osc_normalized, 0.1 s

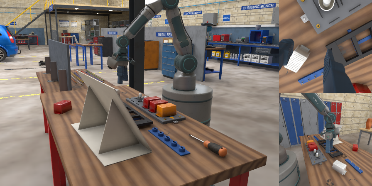R 452 -126 989, 7 1 -100, 77 64 6, 69. Base. Camera 1096 1183 1301, -50 -83 -25, -86 51 1

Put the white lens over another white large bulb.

[0.041, -0.157, -0.012, 0.003, 0.015, -0.108, -0.54, 0.000, 0.000, 0.000]
